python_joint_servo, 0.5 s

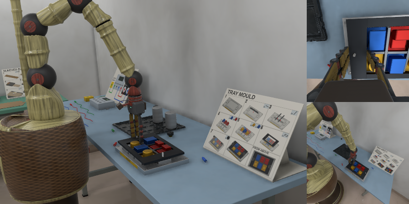R joints 20 0 55 102 8 24 -32, 425 -123 865, 2 6 -100, 9 -99 -6, 51. Torso joints 252. Base. Camera -35 -1548 1376, 35 91 -23, 92 -37 -7
arm.servo_j([0.341, -0.006, 0.951, 1.777, 0.146, 0.424, -0.567])
arm.gripper.move(0.051)
torso.move(0.252)
base.move(0.000, 0.000, 0.000)

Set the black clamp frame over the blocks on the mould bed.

arm.servo_j([0.322, -0.006, 0.938, 1.792, 0.081, 0.414, -0.496])
arm.gripper.move(0.042)
